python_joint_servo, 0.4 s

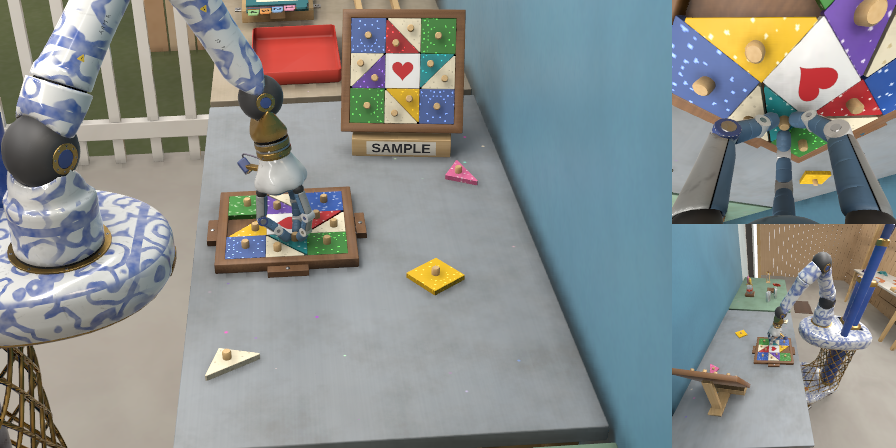R joints -52 34 -28 126 15 19 1, 426 142 35, 17 -11 -98, 96 25 14, 14, tips 0 -15 145, 13 8 146, -13 8 146. Torso joints 572. Base. Camera 432 -1361 991, 4 85 -53, 100 -6 -2
arm.servo_j([-0.910, 0.593, -0.489, 2.194, 0.260, 0.325, 0.017])
arm.gripper.move(0.014)
arm.move_thumb(0.000, -0.015, 0.145)
arm.move_index(0.013, 0.008, 0.146)
arm.move_middle(-0.013, 0.008, 0.146)
torso.move(0.572)
base.move(0.000, 0.000, 0.000)

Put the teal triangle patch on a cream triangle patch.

arm.servo_j([-0.935, 0.558, -0.520, 2.199, 0.239, 0.359, 0.028])
arm.gripper.move(0.024)
arm.move_thumb(0.000, -0.023, 0.147)
arm.move_index(0.017, 0.010, 0.147)
arm.move_middle(-0.016, 0.009, 0.146)
